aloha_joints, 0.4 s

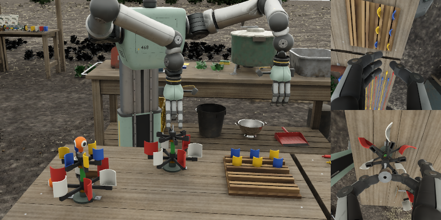R joints 110 14 -115 117 -64 9 -151, 413 -38 1063, -1 -1 -100, 95 -32 -1, 22, tips 0 -22 129, 23 79 145, 0 17 131, -23 78 145. L joints 120 48 -127 93 -75 19 109, 557 356 1133, 0 0 -100, -92 39 0, 17, tips 0 18 145, 23 -16 147, 0 -17 147, -23 -16 146. Torso joints 873. Base. Camera 1661 -599 1550, -87 37 -31, 39 92 1
[2.099, 0.835, -2.210, 1.631, -1.315, 0.326, 1.898, 0.13, 0.000, 0.018, 0.145, 0.023, -0.016, 0.147, 0.000, -0.017, 0.147, -0.023, -0.016, 0.146, 1.924, 0.251, -2.014, 2.050, -1.114, 0.155, -2.635, 0.17, 0.000, -0.022, 0.129, 0.023, 0.079, 0.145, 0.000, 0.017, 0.131, -0.023, 0.078, 0.145, 0.873, 0.000, 0.000, 0.000]

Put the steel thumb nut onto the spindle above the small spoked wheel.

[2.099, 0.836, -2.210, 1.630, -1.314, 0.326, 1.895, 0.13, 0.000, 0.018, 0.145, 0.023, -0.016, 0.146, 0.000, -0.017, 0.146, -0.023, -0.016, 0.146, 1.913, 0.252, -2.013, 2.047, -1.118, 0.147, -2.635, 0.06, 0.000, -0.020, 0.129, 0.023, 0.088, 0.140, 0.000, 0.013, 0.129, -0.023, 0.087, 0.140, 0.873, 0.000, 0.000, 0.000]
